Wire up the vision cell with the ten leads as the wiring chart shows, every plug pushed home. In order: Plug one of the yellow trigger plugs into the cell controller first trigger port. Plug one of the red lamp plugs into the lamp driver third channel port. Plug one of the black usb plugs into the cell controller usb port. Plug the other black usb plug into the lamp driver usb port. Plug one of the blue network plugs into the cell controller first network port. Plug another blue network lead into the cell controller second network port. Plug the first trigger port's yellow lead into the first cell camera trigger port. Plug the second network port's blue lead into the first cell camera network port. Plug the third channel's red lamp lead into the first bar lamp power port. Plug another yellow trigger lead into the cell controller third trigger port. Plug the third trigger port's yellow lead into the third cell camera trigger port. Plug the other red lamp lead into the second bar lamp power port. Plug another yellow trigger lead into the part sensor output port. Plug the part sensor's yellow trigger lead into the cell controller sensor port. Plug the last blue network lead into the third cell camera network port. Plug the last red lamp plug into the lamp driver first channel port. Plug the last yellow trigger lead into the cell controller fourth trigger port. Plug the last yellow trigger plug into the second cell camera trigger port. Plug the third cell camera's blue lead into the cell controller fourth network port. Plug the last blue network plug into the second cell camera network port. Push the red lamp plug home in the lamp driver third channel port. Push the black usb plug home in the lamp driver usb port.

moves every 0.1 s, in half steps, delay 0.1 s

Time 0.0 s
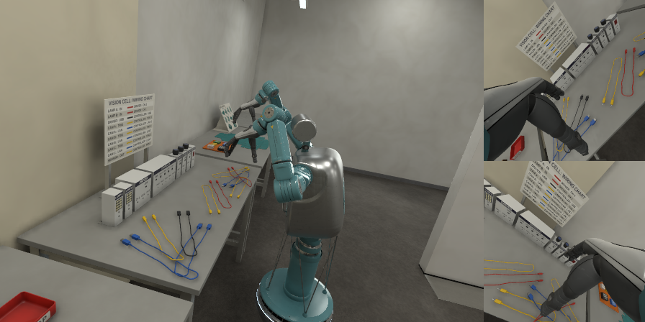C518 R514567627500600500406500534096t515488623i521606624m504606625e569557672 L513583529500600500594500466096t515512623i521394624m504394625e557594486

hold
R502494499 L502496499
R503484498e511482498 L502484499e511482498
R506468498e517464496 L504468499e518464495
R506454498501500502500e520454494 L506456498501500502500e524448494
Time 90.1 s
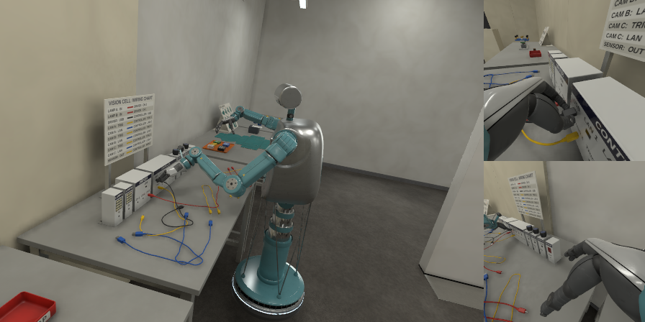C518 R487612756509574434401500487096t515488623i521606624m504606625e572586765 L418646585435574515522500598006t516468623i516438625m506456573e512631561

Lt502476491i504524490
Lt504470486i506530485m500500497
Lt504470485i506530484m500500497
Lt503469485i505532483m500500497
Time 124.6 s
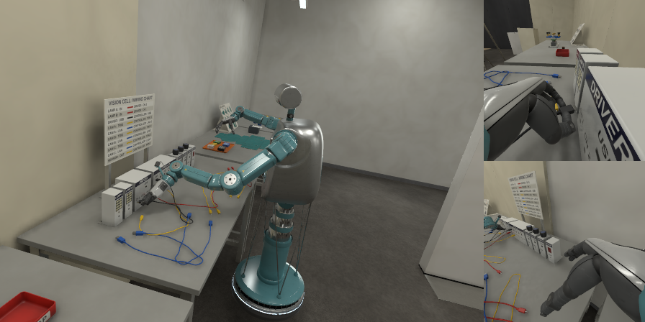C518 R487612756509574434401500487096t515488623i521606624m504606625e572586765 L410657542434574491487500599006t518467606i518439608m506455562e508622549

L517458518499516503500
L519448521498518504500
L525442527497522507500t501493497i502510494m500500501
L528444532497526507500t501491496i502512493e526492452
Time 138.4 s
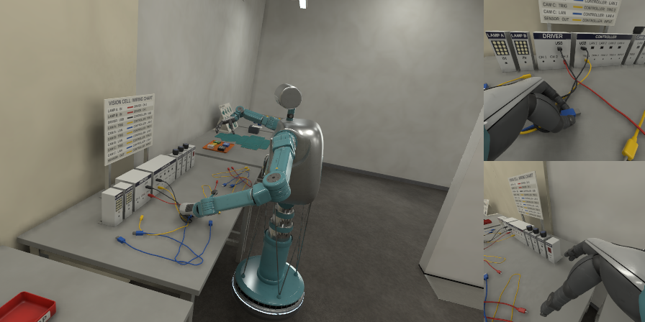C518 R487612756509574434401500487096t515488623i521606624m504606625e572586765 L465666544506574567600500492004t516467624i516440625m506456567e550600504

Lt502478492i504521491m500500497
L500498500t502478492i504522491m500500497
L498492501t502477491i500523490m500499498
L498484501t504477491i495523489
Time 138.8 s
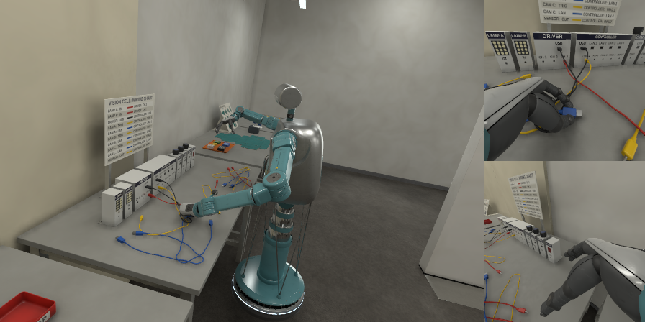C518 R487612756509574434401500487096t515488623i521606624m504606625e572586765 L465666545506574567600500492000t513464623i528443625m506456564e550600504

L500474500t509478491i491521489m500499499
L502466499t513478491i495523488
L500458500t514475489
L498460501t512473488
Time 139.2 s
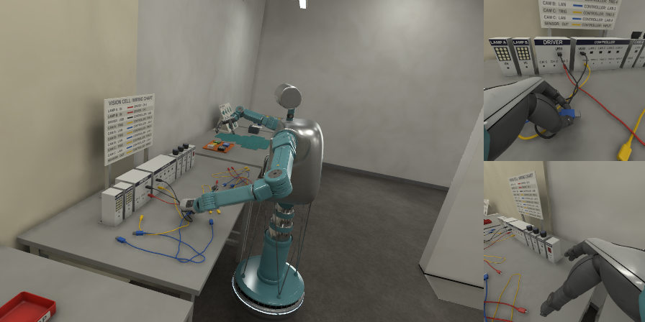C518 R487612756509574434401500487096t515488623i521606624m504606625e572586765 L465660544505574566600500492003t513466624i519441625m506455563e550596502

L498468501500502500500i502525488
L501478502t506472487i502526487
Lt503471487i503527487
hold
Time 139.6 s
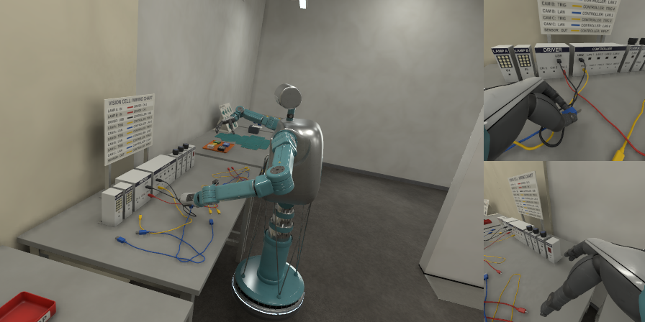C518 R487612756509574434401500487096t515488623i521606624m504606625e572586765 L465654545506575566600500491003t522466624i516441625m506455563e551592501

L500500500t500471487
Lt500470486i506528486
hold
Lt499469485i506529485
Li506530485
Li506530484
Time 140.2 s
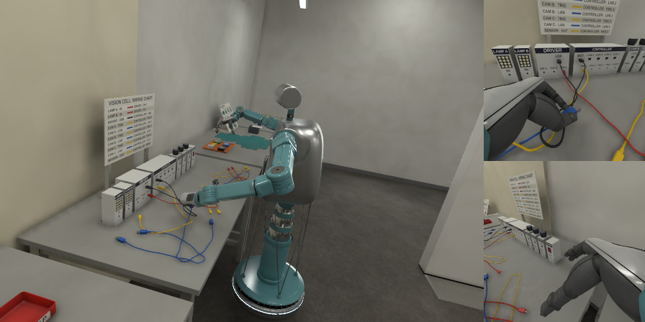C518 R487612756509574434401500487096t515488623i521606624m504606625e572586765 L465654545506574566600500491003t522465624i516441625m506455563e551592501

hold
hold
hold
Lt498469485i506531484
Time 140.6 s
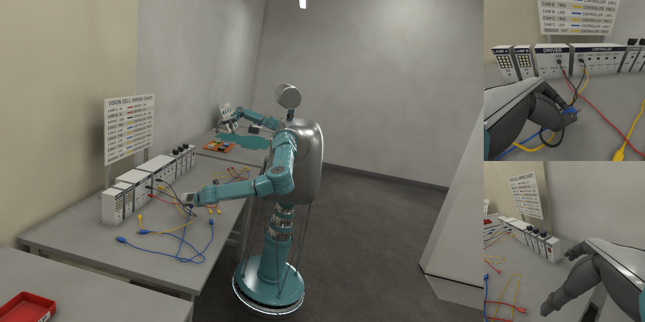C518 R487612756509574434401500487096t515488623i521606624m504606625e572586765 L465654545506574567600500491003t521465624i516441625m506455563e551592501

hold
hold
Le513528506
Le522554512
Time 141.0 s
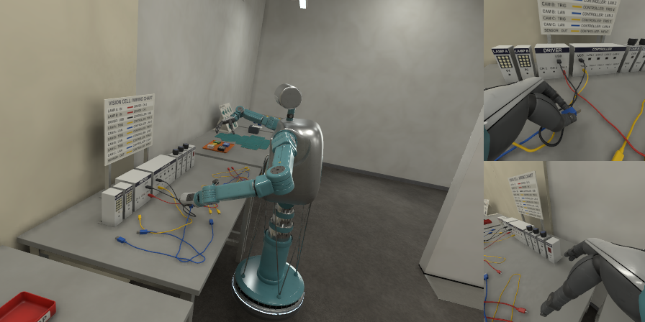C518 R487612756509574434401500487096t515488623i521606624m504606625e572586765 L465654545506574567600500491003t519465624i516440625m506455563e551592501

L499500498e523562516
Le520562520
Le518566527
Le514568532
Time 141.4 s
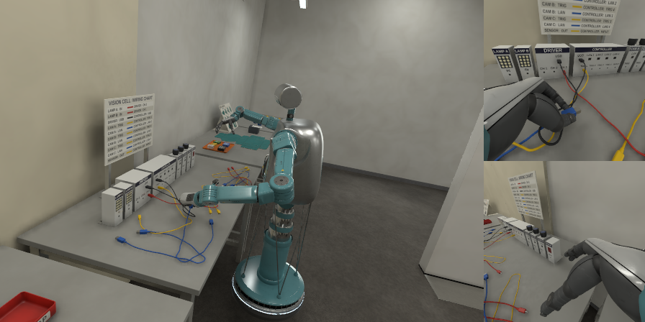C518 R487612756509574434401500487096t515488623i521606624m504606625e572586765 L465654544506574567600500491003t518465623i516440625m506455563e556604504

L499496510500494500500e514546522
L498494523498488501500e517516508
L499490534498480504500
L497484543498476504500
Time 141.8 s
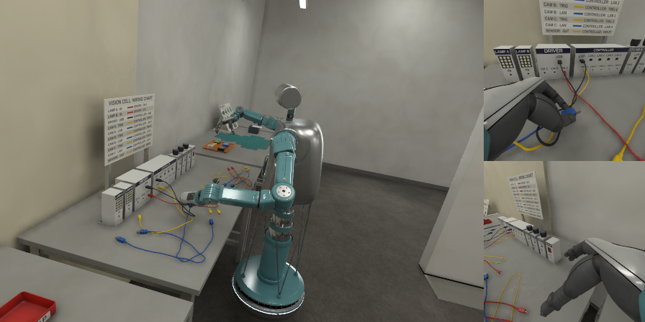C518 R487612756509574434401500487096t515488623i521606624m504606625e572586765 L464653547503575566600500495003t518465623i516440625m506455563e559613509

L496482553498470504500t500469485i506532483
L494480564498468504500
L495478568499466506500e508542523
L488476565499464506500
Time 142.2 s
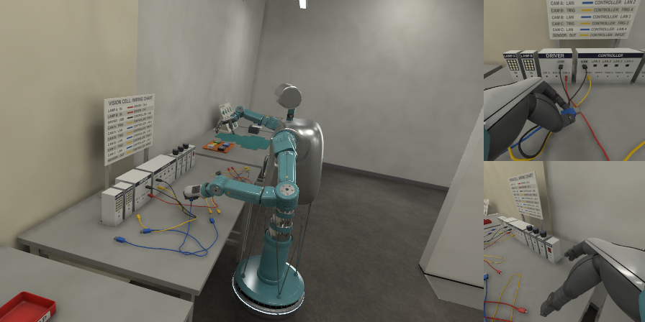C518 R487612756509574434401500487096t515488623i521606624m504606625e572586765 L463650558488576564599503516003t516465623i516440625m506455563e562611508

L481478563496462505500
L475478560496462505500
L468480557496462505500
L463482553495464503500t507470486
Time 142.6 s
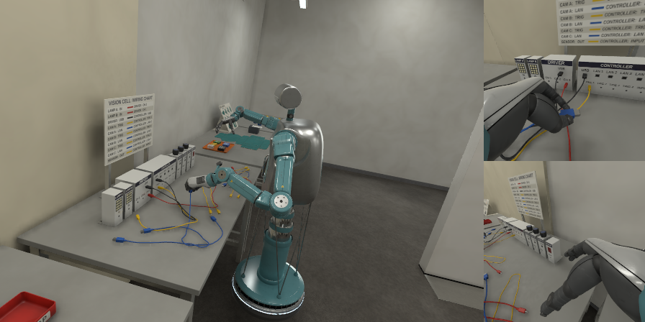C518 R487612756509574434401500487096t515488623i521606624m504606625e572586765 L460646570471577558592506538002t512465623i516440625m506455563e559629520

L456482550495464503500
L453484548495464503500
L450486545495464503500t509470486
L449488543494464502500
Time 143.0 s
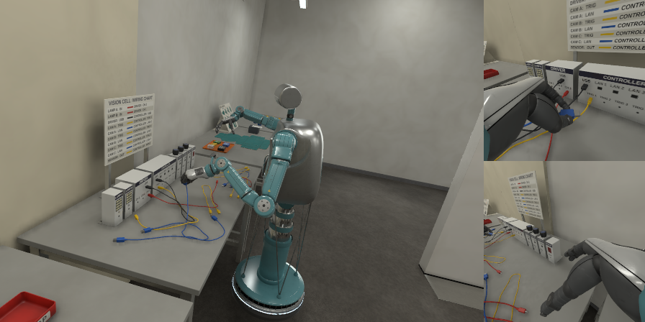C518 R487612756509574434401500487096t515488623i521606624m504606625e572586765 L449642582453577543577510564002t511465623i517440625m506455563e545641540

L446492542494464502500
L445496541494464502500
L447504535494466502500e445488580
L450512530494470502500t509469485e447480558
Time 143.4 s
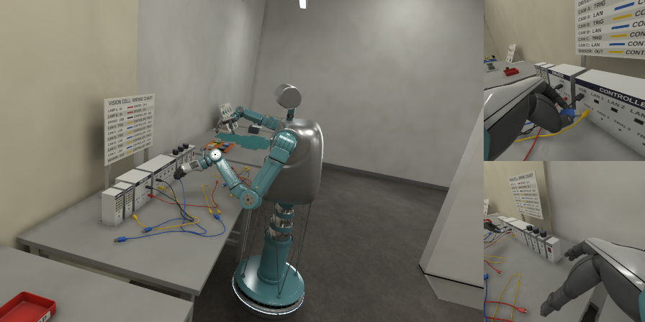C518 R487612756509574434401500487096t515488623i521606624m504606625e572586765 L437640590443578526557514581003t512465623i517440625m506455563e531644561

L458516523496476501500e458482542
L465520516498484501500e466484525
L473520510498492501500e476486506
L481518503e483488497
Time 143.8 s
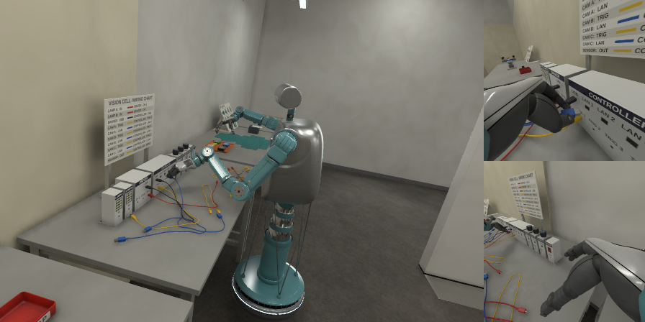C518 R487612756509574434401500487096t515488623i521606624m504606625e572586765 L428643595439578513541517589003t515465623i517440625m506455563e522640571

L488512500e491492494
hold
hold
hold
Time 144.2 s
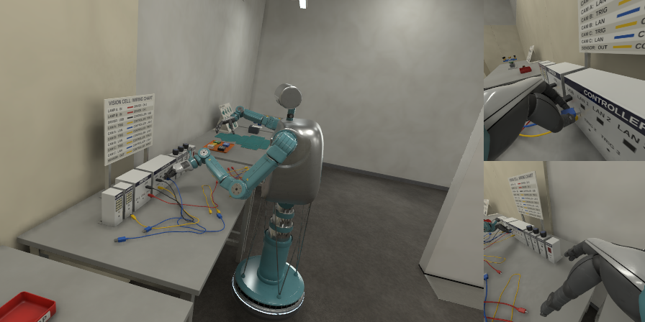C518 R487612756509574434401500487096t515488623i521606624m504606625e572586765 L425646595439578512540518590003t517465623i516440625m506455563e519638570

hold
hold
hold
hold
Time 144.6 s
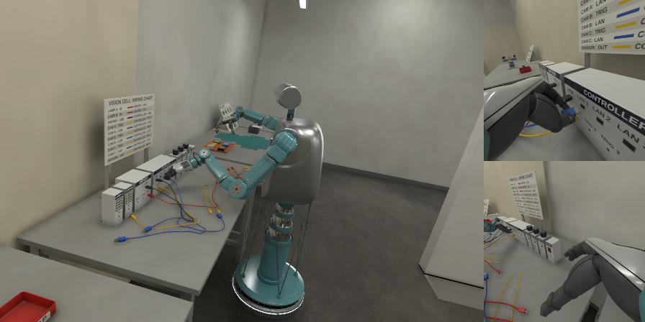C518 R487612756509574434401500487096t515488623i521606624m504606625e572586765 L425646595439578512540518590003t517465623i516440625m506455563e519638570

hold
hold
hold
hold
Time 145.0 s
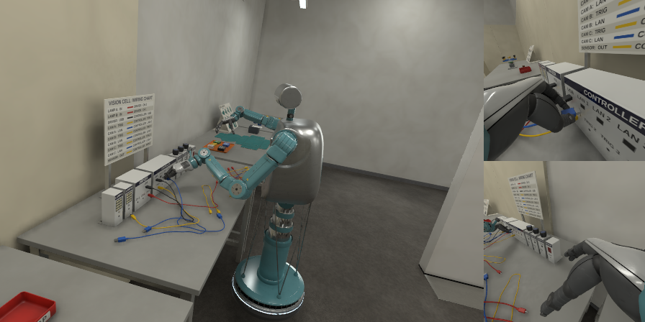C518 R487612756509574434401500487096t515488623i521606624m504606625e572586765 L425646595439578512540518590003t517465623i516440625m506455563e519638570

L501500502503496501500
L501498502506492498500
L499498503509488499500
L498500501509486499500e488492508
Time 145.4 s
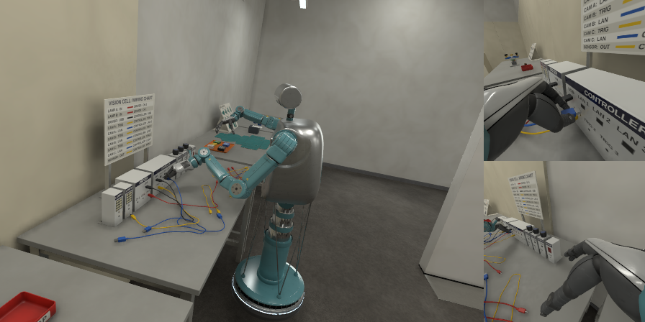C518 R487612756509574434401500487096t515488623i521606624m504606625e572586765 L425645595439578512537515592003t517465623i516440625m506455563e519638571

L500500500512484500500e484488501
L500498500512484500500
L500498500512484500500
L501500502509486499500
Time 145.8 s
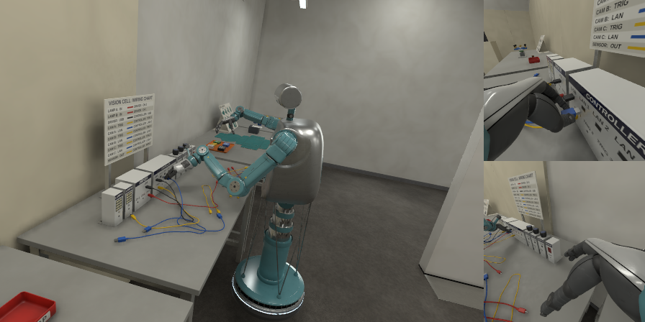C518 R487612756509574434401500487096t515488623i521606624m504606625e572586765 L425645595437577512526507596003t517465623i516440625m506455563e517636573

L499500503507490500500
L498500501504494499500
hold
hold
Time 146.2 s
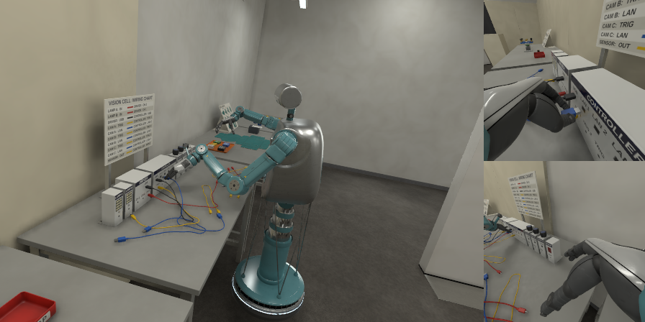C518 R487612756509574434401500487096t515488623i521606624m504606625e572586765 L425645596437577511520502598003t517465624i516440625m506455563e516636576

hold
hold
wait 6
L497500499498502501500
L494500502496504501500
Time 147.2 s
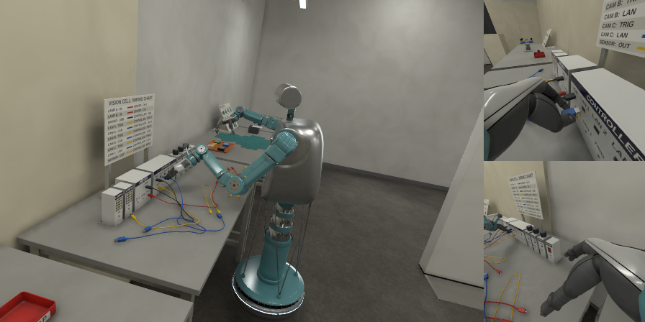C518 R487612756509574434401500487096t515488623i521606624m504606625e572586765 L425645596437577511520502598003t517465624i516440625m506455563e516636576

L492500503
L492500503
L494500502
L493500500
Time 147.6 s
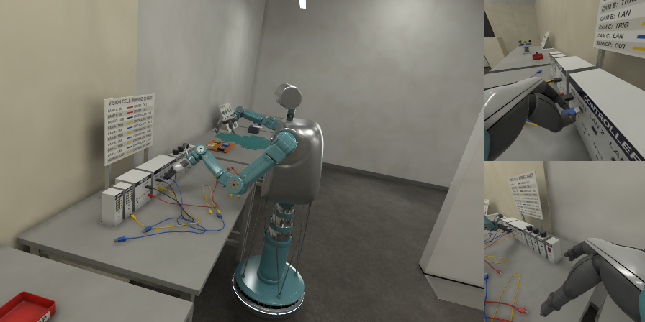C518 R487612756509574434401500487096t515488623i521606624m504606625e572586765 L424645596437577511522504598003t517465624i516440625m506455563e515635576

L494500502t503469485
L494500502
hold
hold
